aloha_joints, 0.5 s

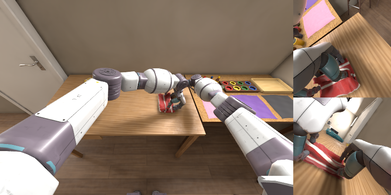R joints 61 25 -57 31 128 -80 -105, 771 -199 839, 0 48 -88, 3 87 48, 36, tips 21 29 153, 30 87 155, 6 84 154. L joints 80 -1 -102 65 81 -64 -19, 622 -206 845, 0 48 -88, -4 88 48, 36, tips 22 -28 153, 29 -85 155, 6 -84 154. Torso joints 568. Base. Head 0 49. Camera 106 0 1546, 66 0 -75, 0 -100 0
[1.398, -0.013, -1.784, 1.140, 1.413, -1.122, -0.338, 0.30, 0.022, -0.028, 0.153, 0.029, -0.085, 0.155, 0.006, -0.084, 0.154, 1.072, 0.444, -0.998, 0.548, 2.233, -1.397, -1.839, 0.30, 0.021, 0.029, 0.153, 0.030, 0.087, 0.155, 0.006, 0.084, 0.154, 0.568, 0.000, 0.000, 0.000, 0.001, 0.848]

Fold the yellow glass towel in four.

[1.391, -0.004, -1.775, 1.147, 1.412, -1.103, -0.346, 0.34, 0.022, -0.027, 0.153, 0.029, -0.088, 0.155, 0.006, -0.089, 0.155, 1.074, 0.454, -1.010, 0.571, 2.214, -1.383, -1.824, 0.34, 0.021, 0.027, 0.154, 0.029, 0.088, 0.155, 0.006, 0.089, 0.155, 0.568, 0.000, 0.000, 0.000, 0.001, 0.848]
